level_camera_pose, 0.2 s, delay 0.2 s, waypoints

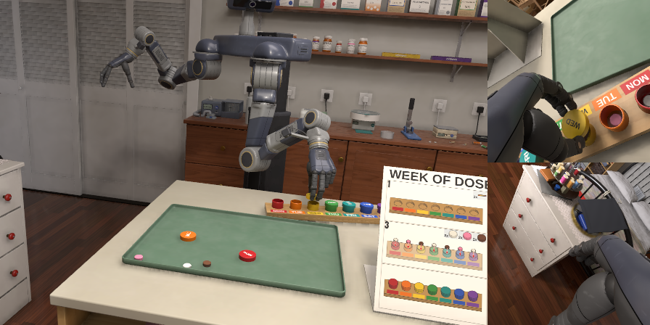R -523 190 1760, 0 100 0, -94 0 -35, 96, tips 15 -12 123, 21 106 124, 4 106 125, -13 107 122, -28 104 102. L 244 417 1184, 0 100 -1, -8 1 100, 35, tips 15 -21 124, 24 -70 125, 6 -70 125, -10 -43 56, -22 -42 51. Base. Camera 1290, 2 27 96, 100 -7 0
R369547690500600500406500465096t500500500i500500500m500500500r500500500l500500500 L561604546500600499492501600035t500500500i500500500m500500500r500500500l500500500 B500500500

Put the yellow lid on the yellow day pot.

L563604547500600500492500600020t501486497i499507499m500507498l501501501
